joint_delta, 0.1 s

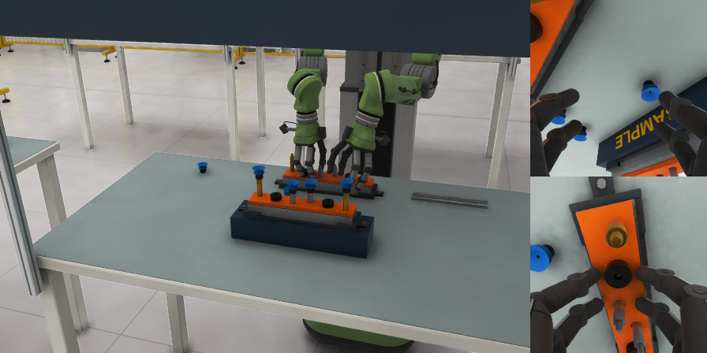R joints -10 -9 39 73 139 128 -25, 472 -106 56, 1 9 -100, -99 17 1, 34, tips 18 -25 146, 18 25 146, -18 25 147, -18 -25 146. L joints -14 14 18 76 157 110 20, 584 14 99, 22 -28 -93, 78 63 0, 80, tips 18 48 146, 18 -48 147, -18 -48 146, -18 48 147. Torso joints 827. Base. Camera 1905 266 726, -85 -31 -42, -33 94 -3

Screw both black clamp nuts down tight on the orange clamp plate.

R500500497500503495503499t500499500i500499501m500500500r500500500 L487504475508499405699501t500500500i500500500m500499500r500500500 B500500500
